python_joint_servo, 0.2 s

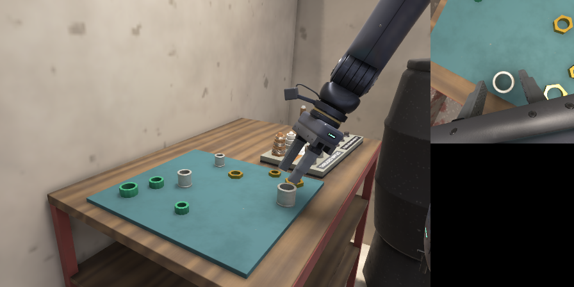R joints 4 31 123 78 21 61, 424 56 905, 37 33 -87, 66 -75 0, 54. Torso joints 530. Base. Camera 204 628 1168, 55 -77 -32, -81 -59 0
arm.servo_j([0.065, 0.534, 2.147, 1.362, 0.370, 1.073])
arm.gripper.move(0.054)
torso.move(0.530)
base.move(0.000, 0.000, 0.000)

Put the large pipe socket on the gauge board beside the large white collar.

arm.servo_j([0.065, 0.555, 2.148, 1.417, 0.372, 1.015])
